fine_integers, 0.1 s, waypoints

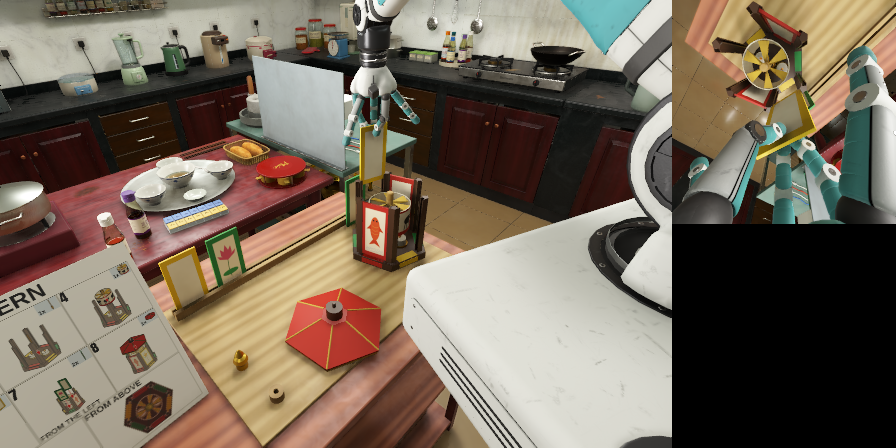R 742 -50 322, 0 -3 -100, 99 15 0, 4, tips 0 -10 147, 100 -33 139, 7 8 148, -6 7 148, -106 -34 136. Base. Camera -47 360 642, 77 -29 -56, -38 -93 -3
74226,-4998,32197,20293,23702,-318,371,0,-978,14708,10050,-3250,13903,683,794,14761,-608,706,14811,-10578,-3413,13562,0,0,0

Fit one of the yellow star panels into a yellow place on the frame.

74242,-4986,31220,20404,23711,-256,0,0,-505,14471,10041,-3251,13910,314,446,14494,-148,173,14414,-10581,-3404,13584,-41,-1,1
